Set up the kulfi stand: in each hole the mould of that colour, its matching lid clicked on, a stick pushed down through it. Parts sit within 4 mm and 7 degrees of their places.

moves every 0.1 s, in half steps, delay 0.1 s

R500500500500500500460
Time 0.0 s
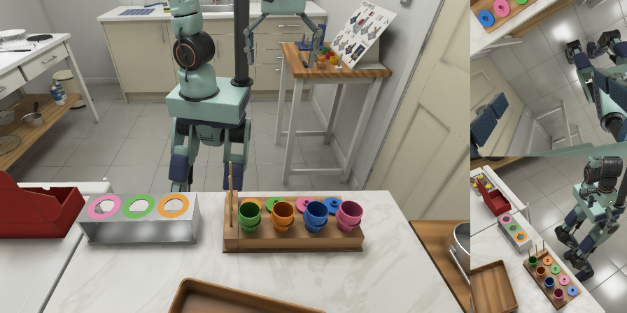C539 R527559416501600499403502526138e459476473

R505500486498488501460
R514502465497472502460
R521512439495460504460
R530524420494458502460
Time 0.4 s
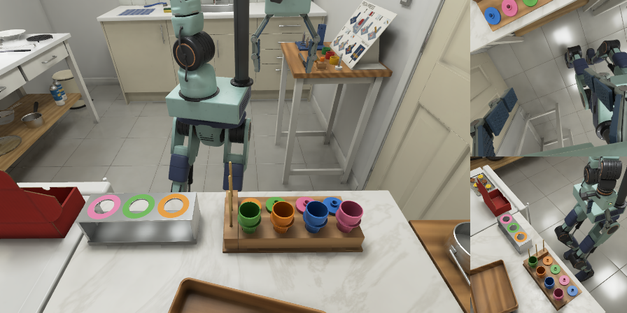C539 R529560409500600497400500507099e465476470

R531534412494458502460
R534536409493458500472
R534538409492458499500
R533538410493458498500
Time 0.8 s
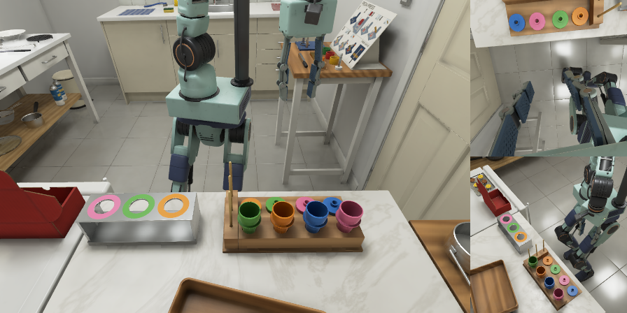C539 R536567392501600494402499480057e477477463

R533540410493458498500
R533540410492458496500
R533540410492458496500
R533538410494456495500
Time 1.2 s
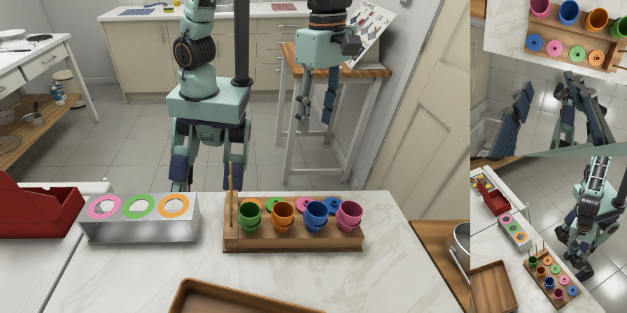C539 R544577370505599491416500446057e492484447

R534540412494456495500
R532540413494458495500
R534542412494458495500
R533544415494458495500
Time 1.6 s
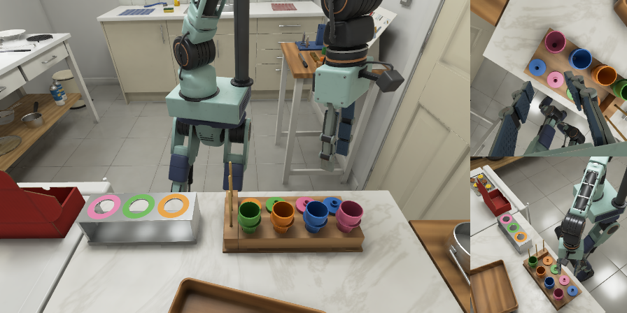C539 R551586351512599491438500422057e499494431

R526542428496470495500e523554438
R520538447498486497500e521546454
R514526469
R506510488
